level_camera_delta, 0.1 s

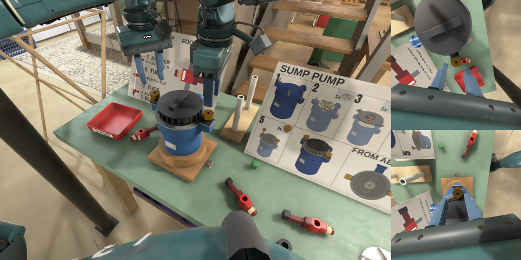R 37 258 362, 0 100 0, -34 0 -94, 36. L -113 259 447, 0 100 -1, -90 -1 -44, 36. Base. Head 11 46. Camera 523, 0 72 70, 100 0 0

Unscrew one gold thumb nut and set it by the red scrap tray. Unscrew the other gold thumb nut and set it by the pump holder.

R496500503500503500500 L500500500 B500500500
